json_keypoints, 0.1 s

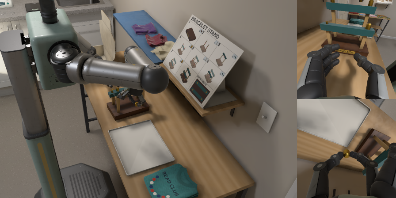R 384 -159 231, 17 13 -98, -51 86 2, 14, tips 0 -16 145, 23 102 130, 0 15 145, -23 102 130. L 386 232 90, 20 -94 -26, -98 -21 0, 36, tips 0 28 144, 23 -26 147, 0 -26 146, -23 -26 146. Base. Camera -21 -1181 1113, 33 72 -61, 92 -39 3
{"right": {"points": [364.0, -174.0, 348.0, 392.6, -173.3, 230.3, 375.5, -144.3, 231.1], "thumb": [0.0, -16.2, 144.6], "index": [23.0, 101.5, 129.8], "middle": [0.0, 15.1, 145.0], "ring": [-23.0, 102.0, 129.6]}, "left": {"points": [361.8, 344.9, 121.2, 358.5, 225.7, 90.1, 413.3, 237.4, 90.1], "thumb": [0.0, 27.9, 144.4], "index": [23.0, -26.0, 146.6], "middle": [0.0, -25.8, 146.4], "ring": [-23.0, -25.9, 146.5]}, "base": [0.0, 0.0, 0.000]}

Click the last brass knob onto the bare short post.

{"right": {"points": [367.1, -141.5, 363.7, 393.2, -138.0, 246.2, 385.3, -119.6, 246.7], "thumb": [0.0, -10.8, 142.6], "index": [23.0, 100.8, 130.3], "middle": [0.0, 7.7, 142.1], "ring": [-23.0, 101.2, 129.5]}, "left": {"points": [361.8, 345.1, 121.2, 358.6, 225.9, 90.1, 413.4, 237.6, 90.1], "thumb": [0.0, 28.7, 144.1], "index": [23.0, -26.1, 146.5], "middle": [0.0, -25.6, 146.3], "ring": [-23.0, -25.6, 146.4]}}
